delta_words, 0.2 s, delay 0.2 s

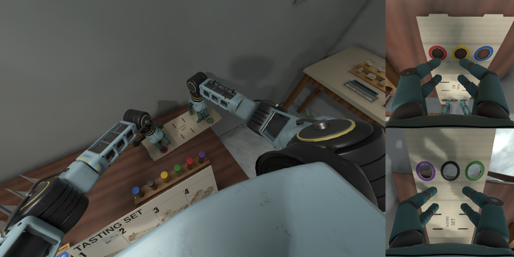R 25 656 500, 3 100 2, 59 0 -81, 45, tips 19 -31 131, 19 31 131, -19 30 131, -19 -31 131. L -140 650 350, 22 96 16, -58 0 81, 32, tips 19 25 131, 19 -24 131, -19 -24 131, -19 24 131. Base. Camera 1472, 0 84 54, 100 0 0

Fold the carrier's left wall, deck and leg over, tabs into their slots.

R left 1 down 3 tipaway 0 close 1t500500499i500500500m500500500r500500500 L down 5 tipaway 0 open 1t500500500i500500500m500500500r500500500
